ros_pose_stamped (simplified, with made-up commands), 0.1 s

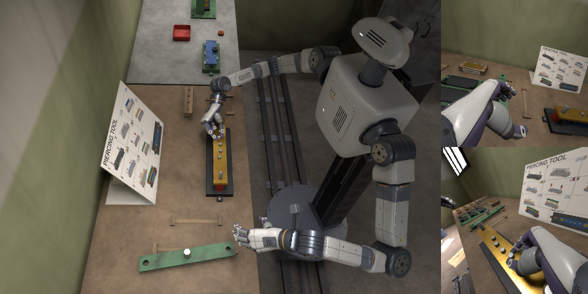R 490 -195 106, -20 75 -63, 97 25 -1, 3, tips 16 33 124, 16 57 125, 7 45 62, -10 43 55, -22 41 50. L 519 249 198, 6 -76 -65, -100 -8 0, 70, tips 15 -4 124, 21 -90 125, 4 -90 126, -13 -89 122, -28 -92 108. Base. Camera 788 676 1219, -21 -58 -79, -96 28 4
right_pose: {position: {x: 0.4901, y: -0.1953, z: 0.1059}, orientation: {x: -0.552, y: -0.713, z: -0.261, w: 0.345}}
right_gripper: {position: 0.0030}
right_thumb: {thumb_x: 0.0163, thumb_y: 0.0333, thumb_z: 0.1241}
right_index: {index_x: 0.0162, index_y: 0.0573, index_z: 0.1254}
right_middle: {middle_x: 0.0066, middle_y: 0.0451, middle_z: 0.0624}
right_ring: {ring_x: -0.0098, ring_y: 0.0430, ring_z: 0.0555}
right_little: {little_x: -0.0220, little_y: 0.0415, little_z: 0.0505}
left_pose: {position: {x: 0.5193, y: 0.2488, z: 0.1979}, orientation: {x: 0.667, y: -0.615, z: 0.310, w: 0.285}}
left_gripper: {position: 0.0705}
left_thumb: {thumb_x: 0.0150, thumb_y: -0.0041, thumb_z: 0.1240}
left_index: {index_x: 0.0213, index_y: -0.0895, index_z: 0.1255}
left_middle: {middle_x: 0.0037, middle_y: -0.0896, middle_z: 0.1255}
left_ring: {ring_x: -0.0126, ring_y: -0.0895, ring_z: 0.1218}
left_little: {little_x: -0.0275, little_y: -0.0918, little_z: 0.1083}
base: {forward: 0.0000, left: 0.0000, turn_left: 0.000}

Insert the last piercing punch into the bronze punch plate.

right_pose: {position: {x: 0.4896, y: -0.1952, z: 0.1033}, orientation: {x: -0.553, y: -0.713, z: -0.258, w: 0.345}}
right_gripper: {position: 0.0055}
right_thumb: {thumb_x: 0.0163, thumb_y: 0.0308, thumb_z: 0.1241}
right_index: {index_x: 0.0162, index_y: 0.0603, index_z: 0.1254}
right_middle: {middle_x: 0.0065, middle_y: 0.0452, middle_z: 0.0624}
right_ring: {ring_x: -0.0099, ring_y: 0.0432, ring_z: 0.0553}
right_little: {little_x: -0.0216, little_y: 0.0415, little_z: 0.0504}
left_pose: {position: {x: 0.5200, y: 0.2486, z: 0.1978}, orientation: {x: 0.667, y: -0.615, z: 0.310, w: 0.285}}
left_gripper: {position: 0.0702}
left_thumb: {thumb_x: 0.0150, thumb_y: -0.0044, thumb_z: 0.1240}
left_ring: {ring_x: -0.0125, ring_y: -0.0897, ring_z: 0.1218}
left_little: {little_x: -0.0275, little_y: -0.0911, little_z: 0.1088}
